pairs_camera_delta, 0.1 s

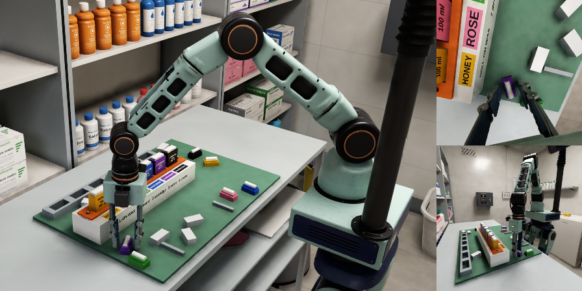R -232 237 1314, -6 90 44, 100 7 -2, 41. Base. Camera 847, 6 -90 -44

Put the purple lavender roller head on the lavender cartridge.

position x=-1 y=+5 z=+2 rotation rx=+0.0 ry=-0.1 rz=+0.2
